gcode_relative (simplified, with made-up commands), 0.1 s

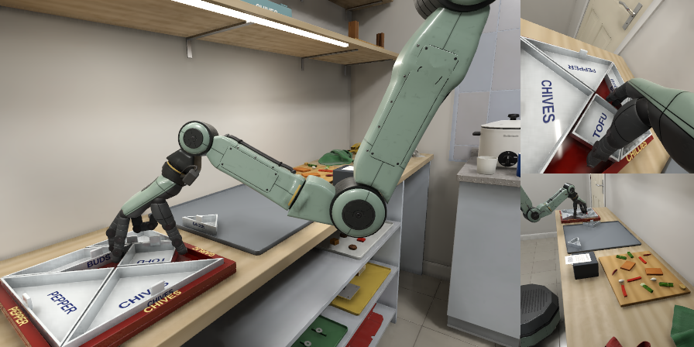R 575 300 43, 1 -1 -100, 72 69 0, 115, tips 19 -11 148, 31 123 150, 9 123 150, -13 48 79. Base. Camera -2 628 333, 61 -76 -21, -78 -62 -4

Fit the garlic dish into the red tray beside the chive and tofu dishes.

G91 G1 X0.0 Y0.0 Z9.0 A0.0 B0.0 C0.0 S114.5
